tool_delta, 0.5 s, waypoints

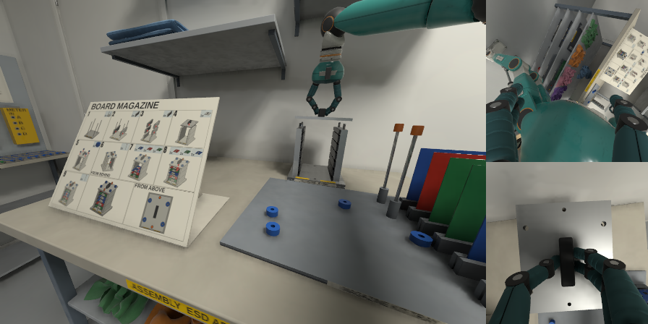R 278 -17 598, 9 97 24, 92 1 -39, 13, tips 0 -16 145, 12 15 147, -12 15 146. L -242 142 -363, 21 58 79, -25 -75 62, 126, tips 0 75 145, 12 -74 147, -12 -74 147. Base. Head -46 16. Camera 228, 0 28 96, 100 0 0

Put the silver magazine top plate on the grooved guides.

R497501506497501499487t500532481i500472486m500473486 L500499500 B500500500
